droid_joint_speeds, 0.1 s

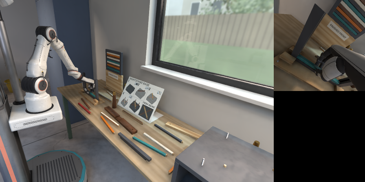R joints -45 22 126 -105 28 119, 506 337 822, 8 -1 -100, 99 15 8, 8, tips 20 53 176, 34 82 178, 9 82 177, -14 61 79, -31 59 72. Torso joints 499. Base. Camera 108 -1155 1461, 51 77 -38, 84 -54 5

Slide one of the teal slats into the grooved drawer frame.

[0.00, -0.05, 0.00, 0.10, -0.01, -0.11, 1.00, -0.010, -0.109, 0.040, 0.011, 0.053, 0.021, 0.010, 0.052, 0.023, 0.000, 0.000, 0.000, 0.000, 0.000, 0.000, 0.000, 0.000, 0.000, 0.00]
